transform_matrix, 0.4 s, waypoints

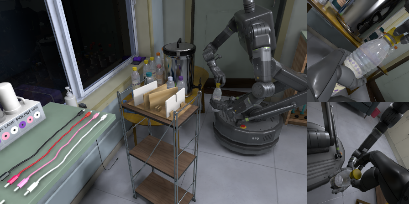R 267 73 550, 0 -1 -100, -65 76 0, 33, tips 15 23 125, 24 72 126, 6 70 125, -10 43 56, -22 42 51. L 267 36 416, -5 -100 -3, -100 5 -2, 33, tips 18 -20 125, 24 -78 128, 3 -57 120, -14 -61 120, -28 -92 108. Base. Camera 537 1562 1278, 13 -85 -51, -99 -11 -6
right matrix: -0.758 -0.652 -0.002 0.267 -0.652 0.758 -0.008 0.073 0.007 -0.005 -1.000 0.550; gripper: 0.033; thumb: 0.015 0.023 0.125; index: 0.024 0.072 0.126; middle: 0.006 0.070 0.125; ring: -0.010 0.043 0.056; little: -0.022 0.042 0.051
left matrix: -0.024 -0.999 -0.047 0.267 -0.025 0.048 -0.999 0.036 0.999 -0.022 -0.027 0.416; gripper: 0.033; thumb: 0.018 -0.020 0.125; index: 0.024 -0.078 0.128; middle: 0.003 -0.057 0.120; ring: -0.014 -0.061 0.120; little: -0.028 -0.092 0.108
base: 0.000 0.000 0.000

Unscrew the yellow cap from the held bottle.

right matrix: -0.971 0.241 0.005 0.266 0.241 0.971 -0.002 0.073 -0.005 -0.001 -1.000 0.549; gripper: 0.034; thumb: 0.016 0.022 0.124; index: 0.024 0.073 0.126; middle: 0.006 0.071 0.125; ring: -0.010 0.042 0.059; little: -0.022 0.041 0.054
left matrix: -0.013 -0.966 0.259 0.278 -0.031 -0.259 -0.965 0.036 0.999 -0.021 -0.026 0.416; gripper: 0.018; thumb: 0.018 -0.028 0.125; index: 0.023 -0.076 0.127; middle: 0.004 -0.056 0.119; ring: -0.013 -0.058 0.119; little: -0.027 -0.091 0.109
base: 0.000 0.000 -0.001
